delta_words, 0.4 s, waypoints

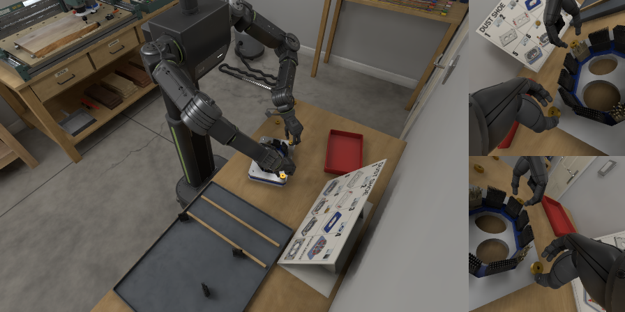R 152 951 674, 0 100 0, 91 0 42, 31, tips 12 18 104, 20 61 106, 5 62 105, -8 34 51, -18 33 46. L 206 953 855, 1 100 3, -54 -2 84, 27, tips 13 -20 104, 20 -59 105, 5 -59 105, -8 -35 50, -18 -34 45. Base. Camera 1873, -4 78 63, 100 5 0

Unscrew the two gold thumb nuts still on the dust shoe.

R up 2 cw 55 open 1t500500500i500500500m500499500r500501503l501499503 L right 4 up 2 away 4 cw 55 tipleft 1 open 1t500501500i500500500m500500500r500501505l501500503 B500500500
